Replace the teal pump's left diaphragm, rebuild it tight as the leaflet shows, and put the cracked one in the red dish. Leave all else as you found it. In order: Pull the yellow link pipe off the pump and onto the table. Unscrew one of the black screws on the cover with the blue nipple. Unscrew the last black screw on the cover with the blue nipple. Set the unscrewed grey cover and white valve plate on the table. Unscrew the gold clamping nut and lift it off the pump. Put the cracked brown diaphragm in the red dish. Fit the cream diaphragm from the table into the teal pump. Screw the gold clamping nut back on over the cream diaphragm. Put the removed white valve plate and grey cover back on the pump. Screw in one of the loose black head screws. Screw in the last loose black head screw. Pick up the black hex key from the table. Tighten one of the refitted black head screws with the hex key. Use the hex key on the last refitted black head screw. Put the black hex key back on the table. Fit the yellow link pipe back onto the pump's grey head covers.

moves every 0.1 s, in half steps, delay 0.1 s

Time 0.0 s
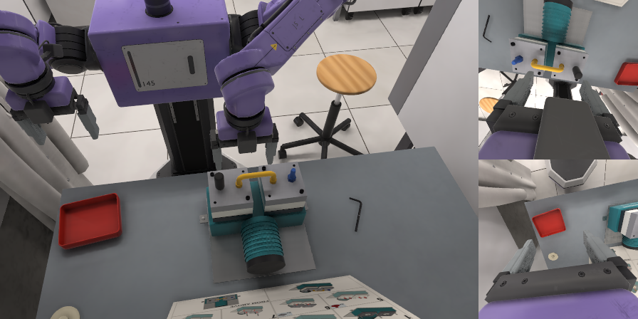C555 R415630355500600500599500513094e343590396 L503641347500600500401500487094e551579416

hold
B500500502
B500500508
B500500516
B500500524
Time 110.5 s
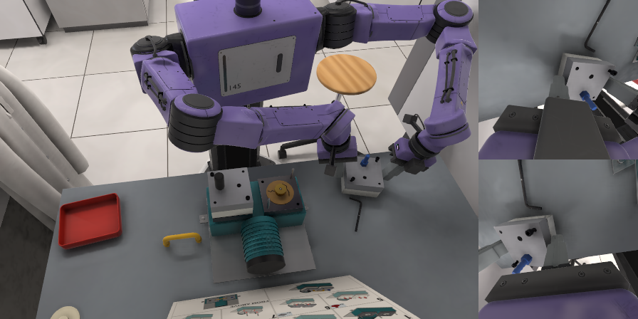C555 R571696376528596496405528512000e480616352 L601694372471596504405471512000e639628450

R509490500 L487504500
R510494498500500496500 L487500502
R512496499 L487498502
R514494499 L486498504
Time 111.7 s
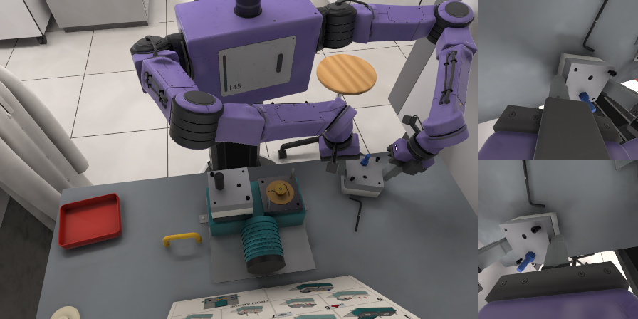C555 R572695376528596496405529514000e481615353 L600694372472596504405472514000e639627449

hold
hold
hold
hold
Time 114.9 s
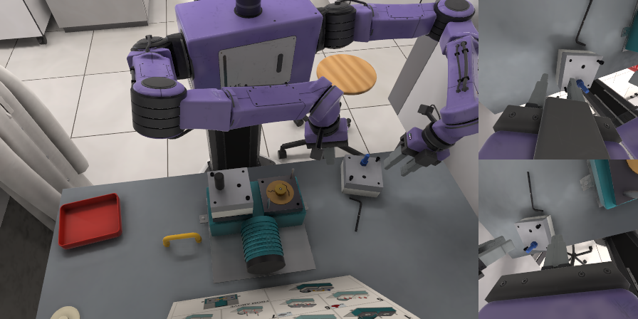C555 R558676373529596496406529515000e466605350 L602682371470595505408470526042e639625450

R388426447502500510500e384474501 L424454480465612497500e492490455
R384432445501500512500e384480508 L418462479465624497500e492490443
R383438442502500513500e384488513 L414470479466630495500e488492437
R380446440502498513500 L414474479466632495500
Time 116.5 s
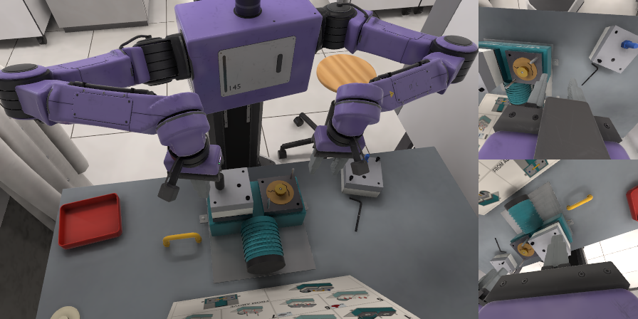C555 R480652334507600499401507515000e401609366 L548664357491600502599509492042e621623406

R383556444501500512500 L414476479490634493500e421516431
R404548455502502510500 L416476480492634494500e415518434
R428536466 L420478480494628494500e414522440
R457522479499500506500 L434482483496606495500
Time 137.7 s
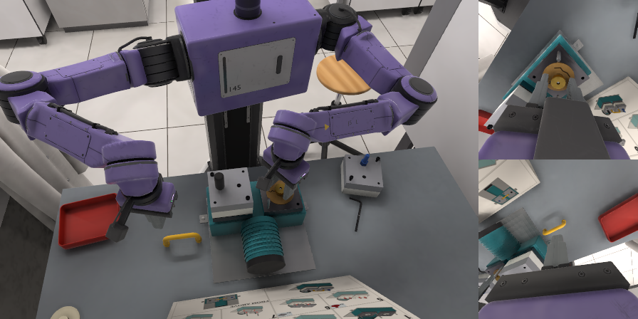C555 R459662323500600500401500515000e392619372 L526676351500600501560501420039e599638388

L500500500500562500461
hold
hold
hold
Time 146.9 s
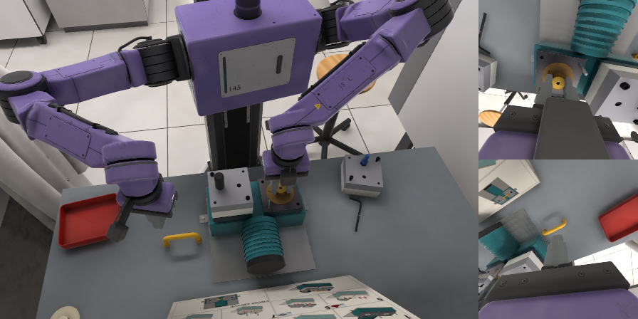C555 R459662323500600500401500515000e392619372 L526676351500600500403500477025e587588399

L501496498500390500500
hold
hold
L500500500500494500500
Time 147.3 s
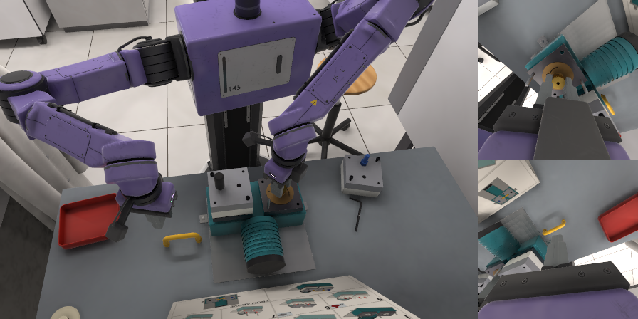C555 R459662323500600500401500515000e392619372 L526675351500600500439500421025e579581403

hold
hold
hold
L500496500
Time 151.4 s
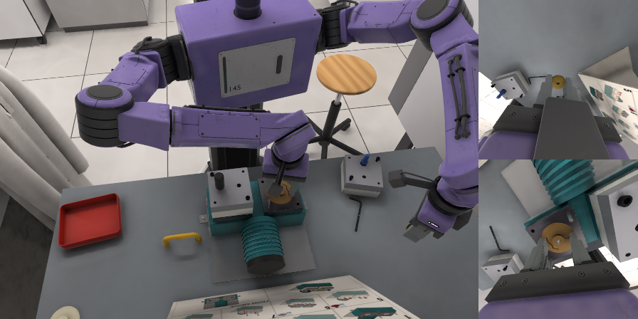C555 R526678351500600500401500515044e443607348 L590662318500600500441500419025e601596400

hold
hold
hold
R500500500500500500460
R500500500500500500460
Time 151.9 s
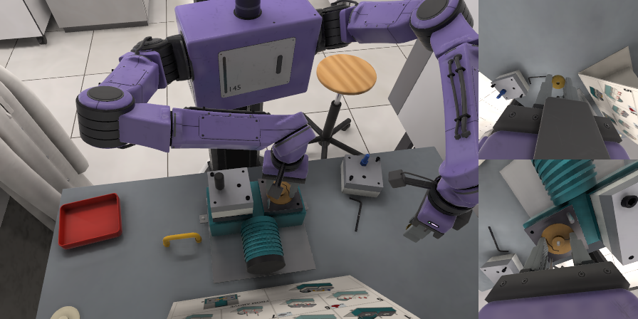C555 R526679351500600500401500515044e444607348 L590662318500600500441500419025e601596400

R500500500500500500464
hold
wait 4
R500494500
R500488500
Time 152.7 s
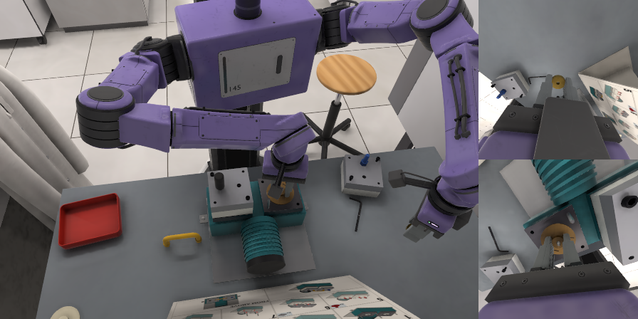C555 R526679351500600500401500515022e444607348 L590662318500600500441500419025e601596400

R500476500
R499464502
R496448500
R488432501e484472514
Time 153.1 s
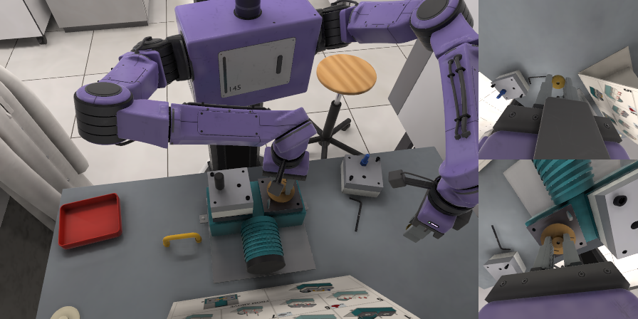C555 R526675351500600500401500515022e443606348 L590662318500600501441500419025e601596400

R468418496e463470519
R445410493
R418406488
R400408483
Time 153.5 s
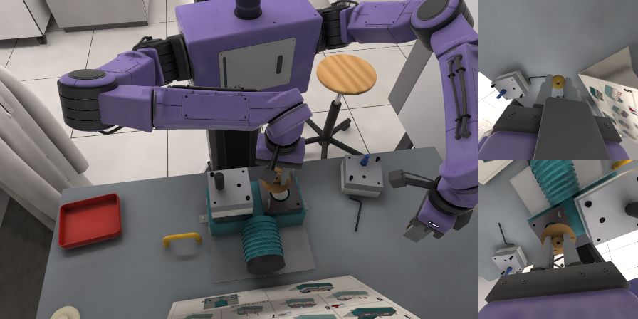C555 R520662350501600500401501515022e438601351 L590662318499600501441500419025e601596400

R390416473
R384430463e399504541
R381452448
R375476437
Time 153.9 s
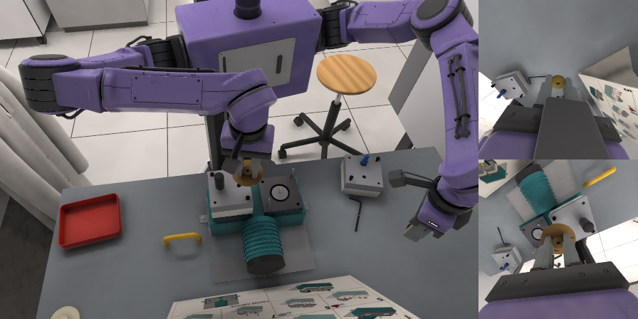C555 R503649346501600500401501515022e421598358 L590662318499600500441500419025e601596400

R371496436
R367512438
R367530447
R367546456e416576546
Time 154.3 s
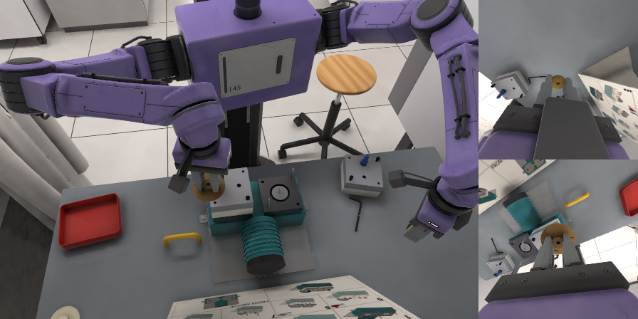C555 R482648335501600500401501515022e406604364 L590662318499600500441500419025e601596400

R367558465
R367564474
R364566482
R365566489
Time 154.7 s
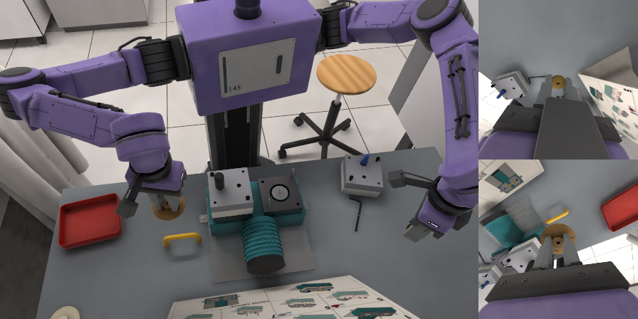C555 R461656330501600500401501515022e393616372 L590662318499600501441500419025e601596400

R365566498
R365568507
R366570517
R369570525
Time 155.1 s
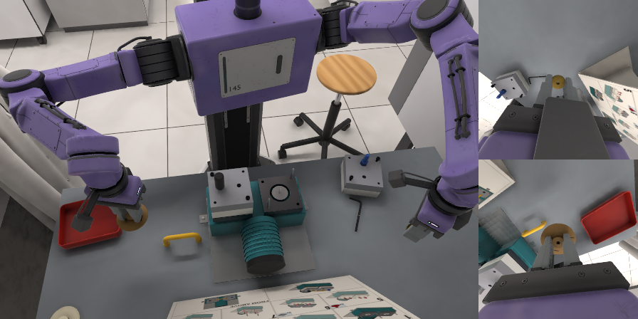C555 R439667329501600500401501515022e383629386 L590662318499600501441500419025e601596400

R371572533
R375574539
R380576547 L500500500
R389576550
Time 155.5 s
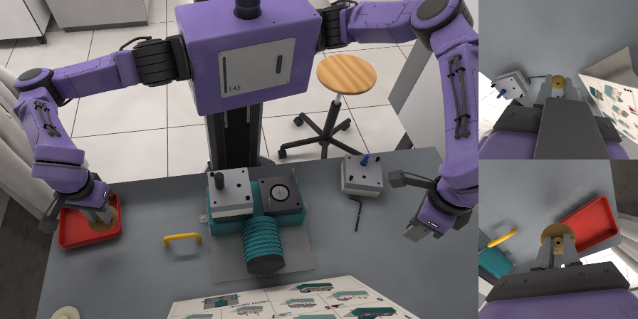C555 R419678334501600500401501515022e378642403 L590662318499600501441500419025e601596400

R409566547
R435550538
R462530525
hold
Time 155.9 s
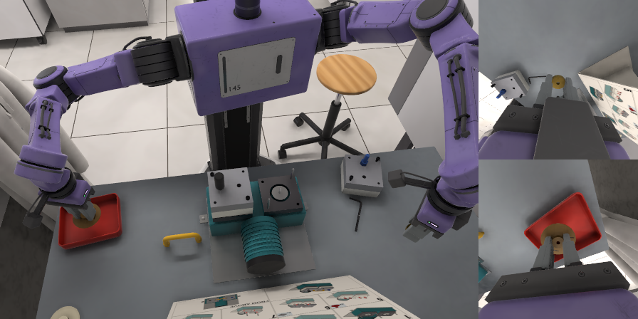C555 R405688341501600500401501515022e379652418 L590662318500600500441500419025e601596400

R493506505
hold
hold
hold
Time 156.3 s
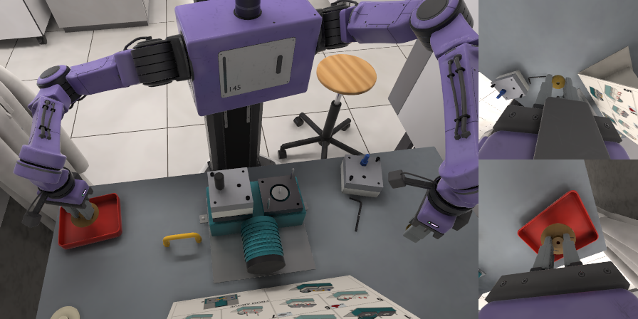C555 R403690342500600500401500515022e379654420 L590662318500600500441500419025e601596400

R502506501
R501514503
R500526504
R500534504
R501540503
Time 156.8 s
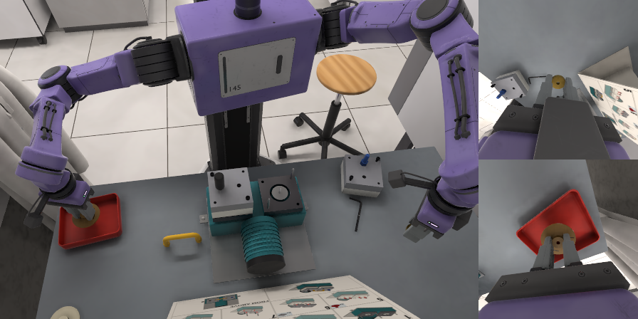C555 R403692342500600500401500515022e380655421 L590662318500600500441500419025e601596400

R499540502
R500538500
R500534500
R500526500
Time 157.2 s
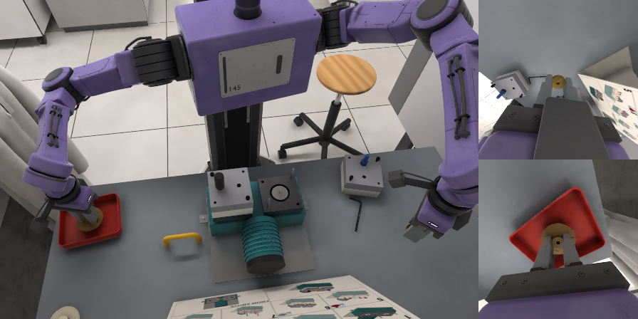C555 R403698342500600500401500515022e381657422 L590662318500600500441500419025e601596400

R500518500
hold
R502504501500500500523
hold
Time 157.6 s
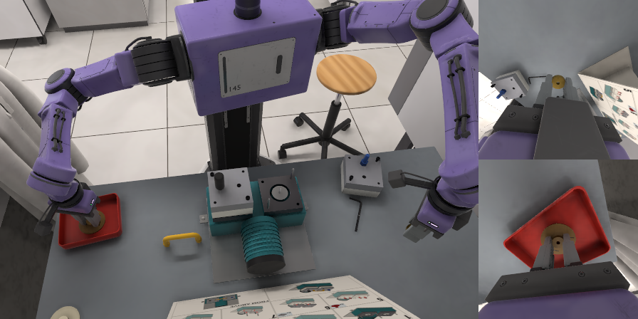C555 R403702342500600500401500515022e381659422 L590662318500600500441500419025e601596400

hold
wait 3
R500492500
R498484499
R499468493
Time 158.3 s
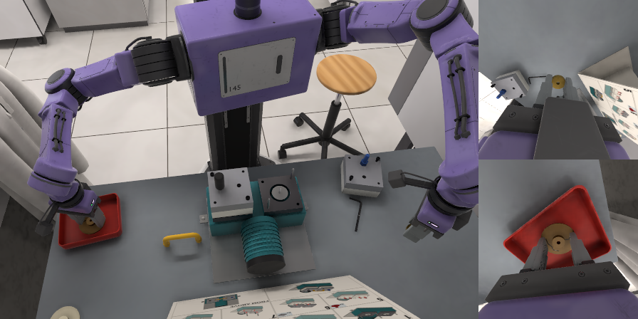C555 R403702342500600500401500515045e381659422 L590662318500600500441500419025e601596400

R500456482
R498450453
R499454422
R499466391
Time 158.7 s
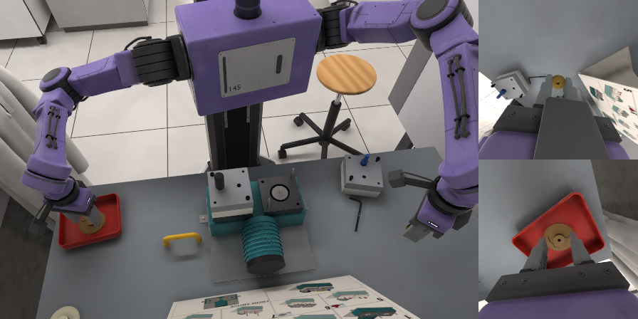C555 R403696340500600500401500515045e380655419 L590662318500600500441500419025e601596400

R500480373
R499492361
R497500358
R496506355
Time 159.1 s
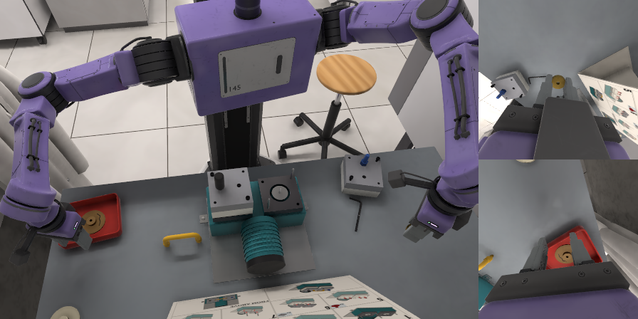C555 R403692321501600502401500515045e379643400 L590662318500600500441500419025e601596400

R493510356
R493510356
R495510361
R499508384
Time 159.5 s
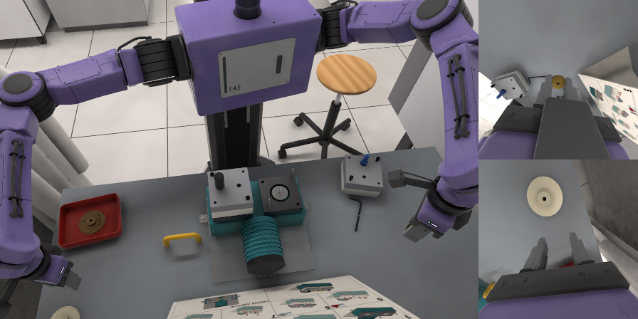C555 R402693298501600502401500515045e387626378 L590662318500600500441500419025e601596400

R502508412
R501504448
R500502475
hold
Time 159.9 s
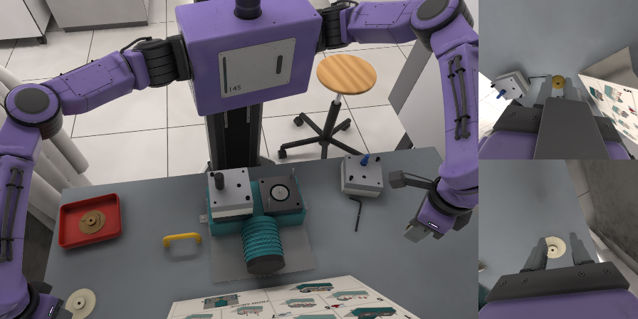C555 R402695282500600501401500515045e400621363 L590662318500600500441500419025e601596400

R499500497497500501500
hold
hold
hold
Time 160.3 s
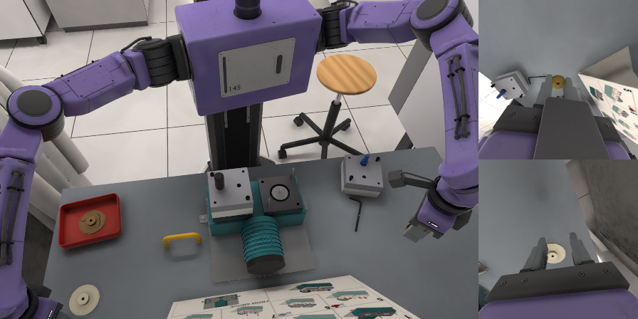C555 R402695281500600500401500515045e400621363 L590662318500600500441500419025e601596400

R502492505
R509484514
R523488537
R538498561
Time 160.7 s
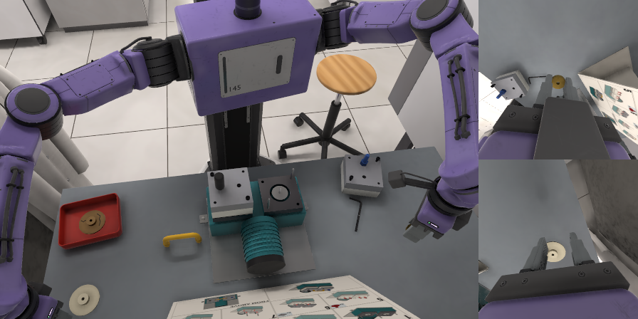C555 R403693282500600500401500515045e400621363 L590662318500600501441500419025e601596400

R544508571
R542512566
R529510543
hold
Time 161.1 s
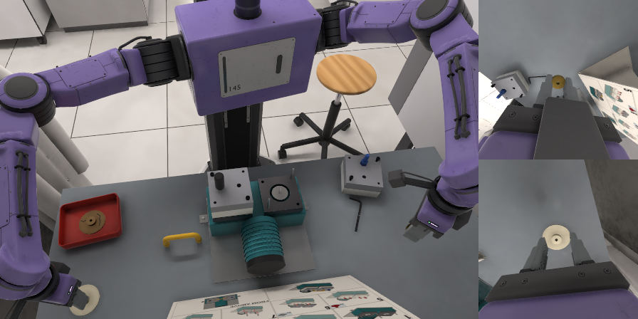C555 R409694292500600499401500515045e392621372 L590662318500600501441500419025e601596400

R507504508
hold
hold
hold
hold
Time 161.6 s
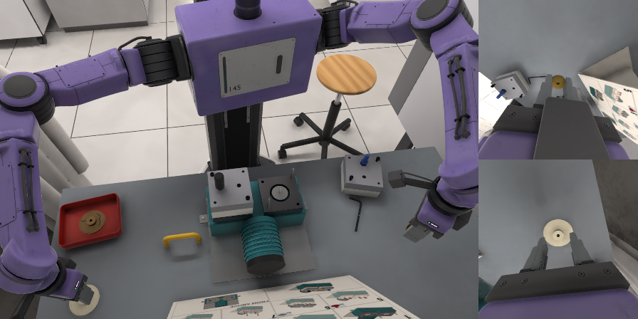C555 R411695294500600500401500515045e391622373 L590662318500600500441500419025e601596400

R500506500
R499514502
R499526502
R502534501
R502536501
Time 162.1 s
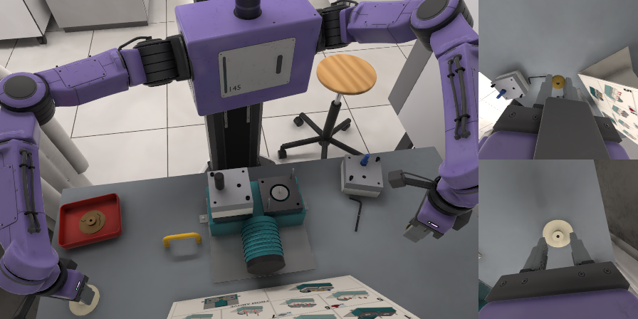C555 R411697294500600500401500515045e391622373 L590662318500600500441500419025e601596400

R502530501
R500520500
R499512502
R499506502
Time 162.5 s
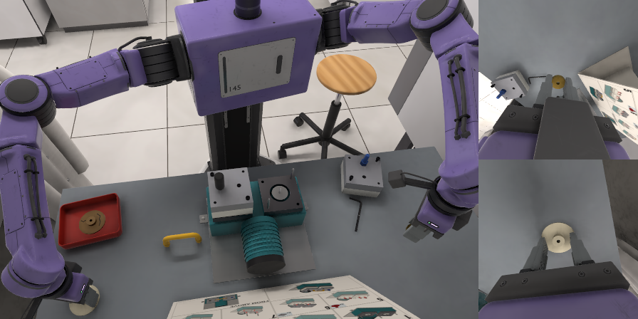C555 R411702294500600500401500515045e391623372 L590662318500600500441500419025e601596400

hold
hold
hold
R500500500500500500460
R500500500500500500460
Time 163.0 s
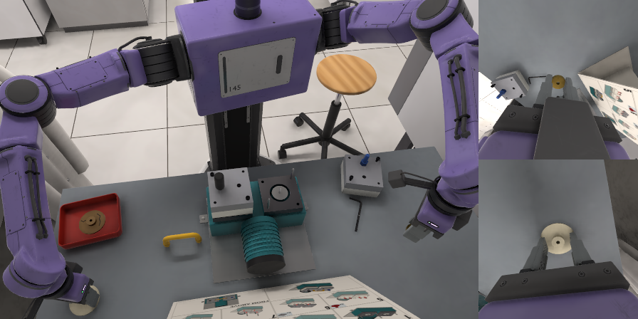C555 R411703294500600500401500515045e391623372 L590662318500600500441500419025e601596400

R500500500500500500460
R500500500500500500478
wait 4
R504488502
R511476506
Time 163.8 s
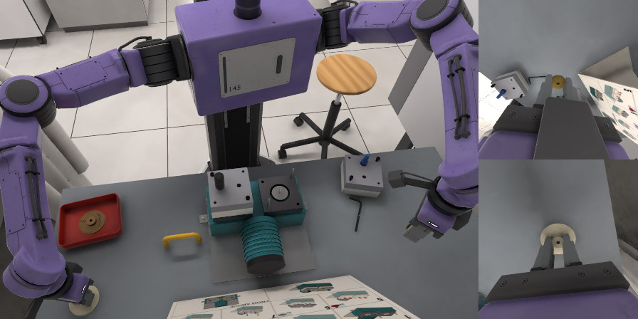C555 R411703294500600500401500515021e391623372 L590662318500600500441500419025e601596400

R533456515
R556440527
R580430541
R596426549e489494517
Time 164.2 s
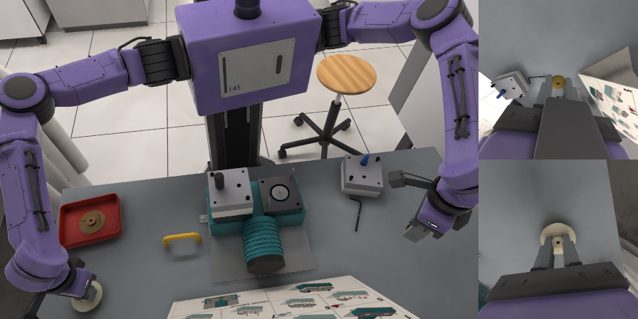C555 R415697296500600500401500515021e390622374 L590662318500600501441500419025e601596400

R605424554e493490512
R609424554e504478502
R609424554e509472496
R610424557e516462491
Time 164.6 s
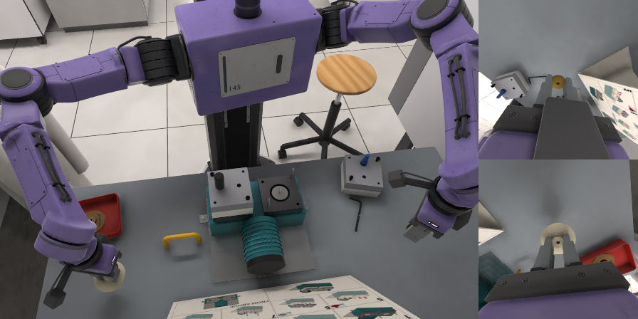C555 R431685304500600499401500515021e389620376 L590662318500600501441500419025e601596400

R610424557
R610424557
R610424557
R612424558
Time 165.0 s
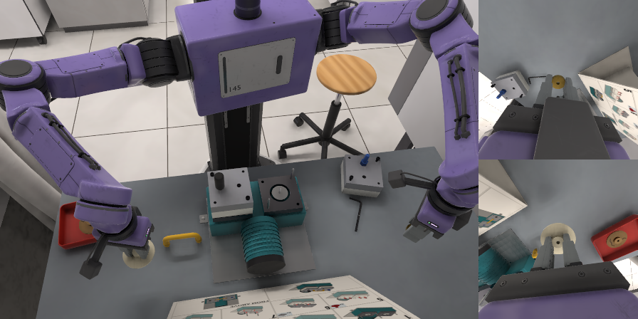C555 R449673313500600499401500515021e392614375 L590662318500600501441500419025e601596400

R612424558
R613424556
R613424556e559430484
R613426556
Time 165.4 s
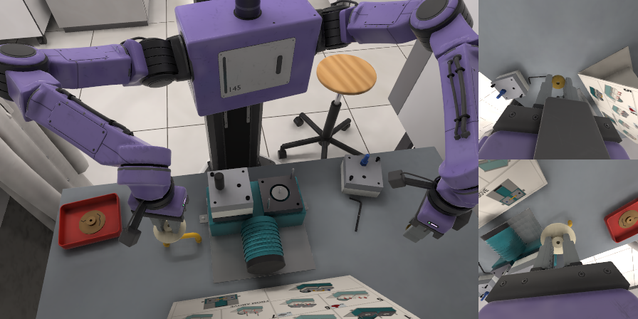C555 R466661322500600499401500515021e399602372 L590662318500600501441500419025e601596400

R615432557
R617442558
R622464561
R624488562
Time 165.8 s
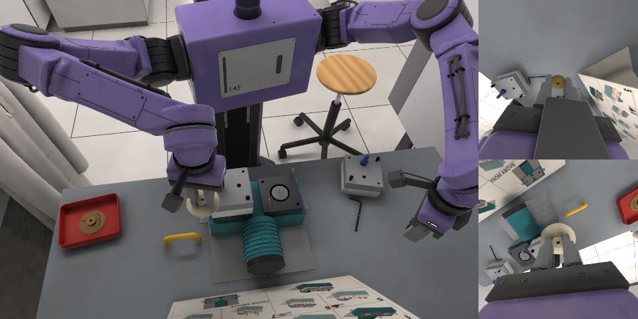C555 R484650331499600500401500515021e411590370 L590662318500600501441500419025e601596400

R624518562e590468476
R618542559
R615560557
R611572555
